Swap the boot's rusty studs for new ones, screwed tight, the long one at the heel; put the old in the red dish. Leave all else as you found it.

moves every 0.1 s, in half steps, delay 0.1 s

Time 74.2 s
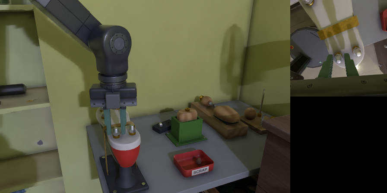C520 R480571381500600500599500517025e426441358

R499500497500392500500
R499498497500394500500
R498498499500394500500
R498498499500392500500
R498500499500392500500
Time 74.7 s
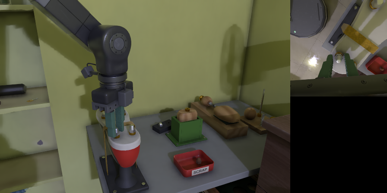C520 R480571381500600500540500592025e426441358

R500500500500392500500
R500500500500392500500
R498498499500392500500
R498498499500394500500
R498498499500394500500
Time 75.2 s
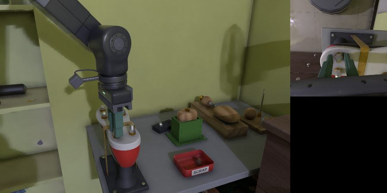C520 R480571381500600500444500583025e426441357

R498500499500392500500
R498500499500392500500
R498500499500392500500
R498498499500396500500
R498498499500416500500
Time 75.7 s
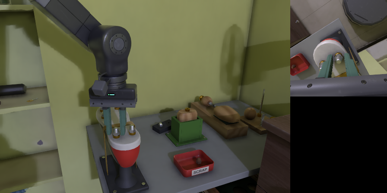C520 R480571381500600500400500498025e426441358

R500498500500438500500
R500500500500466500500
R498500499
hold
R498498499500500500481
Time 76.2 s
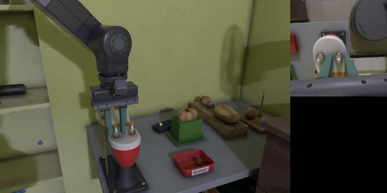C520 R480571381500600500408500461025e427441358

hold
hold
hold
hold
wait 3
R498500499501544498500
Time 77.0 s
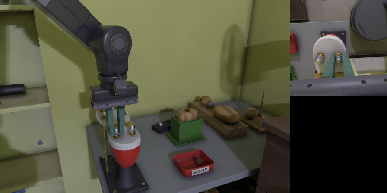C520 R480571381500600500408500461014e427441358

R498500499501590498500
R498500499500606500500
R498500499500606500500
R498500499500608500500
R498500499500608500500
